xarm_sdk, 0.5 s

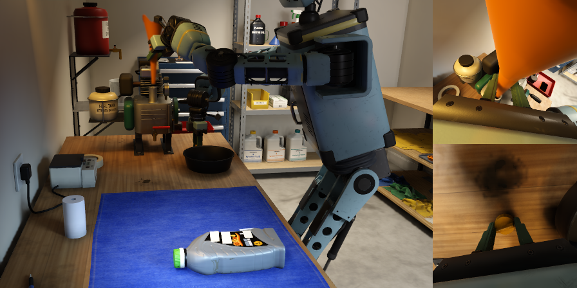R 456 -216 799, 0 -1 -100, -33 94 -1, 39. L 629 -186 1172, 52 -64 -57, -78 -63 0, 28. Base. Camera 413 1581 1353, -2 -96 -29, -100 1 2
right.set_servo_cartesian([455.7, -216.1, 798.5, -179.7, -0.3, -160.7])
right.set_gripper_position(304)
left.set_servo_cartesian([628.7, -186.2, 1172.0, -179.5, -55.1, -51.4])
left.set_gripper_position(216)
base.move(0.0, 0.0, 0.0)

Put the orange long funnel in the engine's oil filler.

right.set_servo_cartesian([455.2, -216.2, 797.3, -179.9, -0.5, -160.8])
right.set_gripper_position(230)
left.set_servo_cartesian([633.4, -184.6, 1161.0, -182.5, -55.1, -48.9])
left.set_gripper_position(209)
base.move(0.1, -0.1, 0.0)
